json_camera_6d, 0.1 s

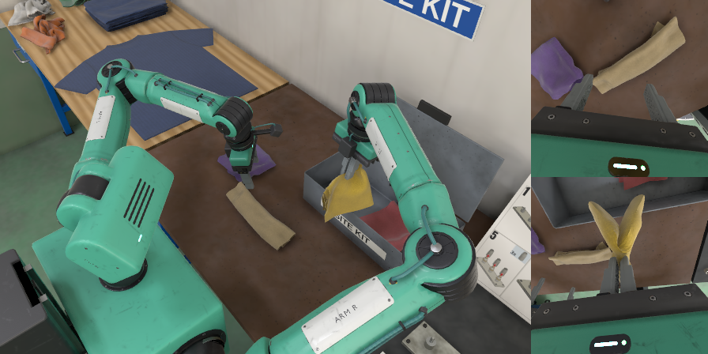R 194 -11 1054, -12 70 71, 61 62 -50, 4. L -36 -14 1189, 18 60 78, -13 80 -58, 76. Base. Camera 1012, -2 -70 -71
{"right": {"position": [0.194, -0.011, 1.054], "rotation": [0.787, -0.368, 0.495, 0.605, 0.617, -0.503], "gripper": 0.004}, "left": {"position": [-0.036, -0.014, 1.189], "rotation": [0.974, -0.004, -0.225, -0.131, 0.802, -0.583], "gripper": 0.076}, "base": [0.000, 0.000, 0.000]}

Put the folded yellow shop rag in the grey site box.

{"right": {"position": [0.205, -0.030, 1.074], "rotation": [0.787, -0.379, 0.486, 0.606, 0.622, -0.496], "gripper": 0.006}, "left": {"position": [-0.040, -0.042, 1.217], "rotation": [0.956, 0.100, -0.277, -0.246, 0.785, -0.568], "gripper": 0.076}, "base": [0.000, 0.000, 0.000]}
